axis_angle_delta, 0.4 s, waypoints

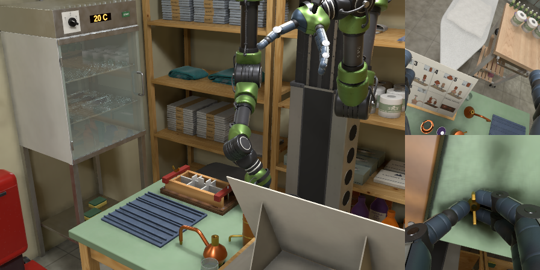R 286 -17 797, 0 0 -100, 51 -86 0, 4, tips 0 -11 145, 12 11 147, -12 9 147. L 547 254 1410, 80 10 -59, 31 -91 28, 126, tips 0 75 145, 12 -74 147, -12 -74 147. Base. Camera 1467 817 1626, -69 -63 -36, -67 74 -2

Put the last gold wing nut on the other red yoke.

right position: 0.1 -0.6 1.9; rotation: 0.52 -0.62 0.58 2.1; gripper: 0.0; thumb: 0.0 0.6 -0.2; index: 0.0 -0.5 -0.2; middle: 0.0 -0.6 -0.2
left position: 0.0 0.0 0.0; index: 0.0 0.0 0.0; middle: 0.0 0.0 0.0
base: 0.0 0.0 0.0
